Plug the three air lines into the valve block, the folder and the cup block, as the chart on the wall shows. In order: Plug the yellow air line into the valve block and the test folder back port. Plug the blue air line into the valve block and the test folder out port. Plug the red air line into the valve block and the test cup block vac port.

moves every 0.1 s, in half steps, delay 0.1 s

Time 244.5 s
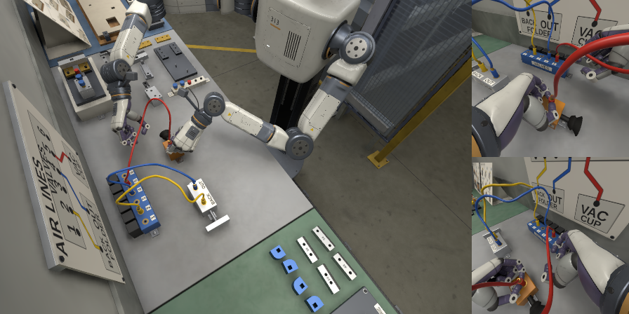C559 R430681373556577469452500412015t517526607i517567608m507543574r490540566l478539560e429633489 L450696378438577513524503597002t519466607i519443609m507455562r490457556l478458551e561691379

L498526498
L498528498
L498530498
L498530498
L498532498
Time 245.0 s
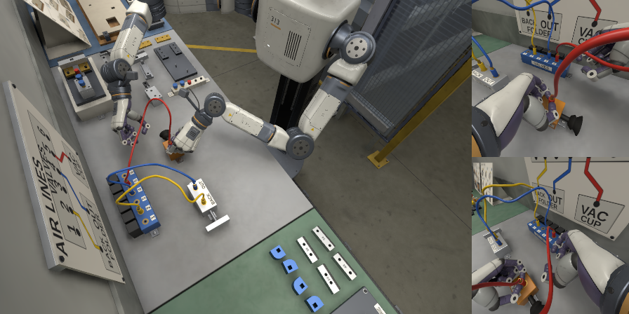C559 R430680373556577469452500412015t517526607i517567608m507543574r490540566l478539560e429633489 L450696378437577513524503597003t520466606i519442609m507455562r490457556l478458551e562691379

hold
hold
L496532498
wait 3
L498530498
L498524498
L496518498
L496512498
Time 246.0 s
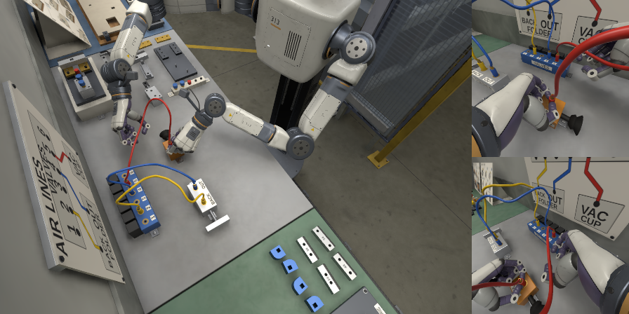C559 R430680373556577469452500412015t517526607i517567608m507543574r490540566l478539560e429633489 L450696378437577513524503597002t521466606i519442609m507455562r490457556l478458551e562692379

L496506498
L498500498
L498494498500500498500
L498490498
L498490498
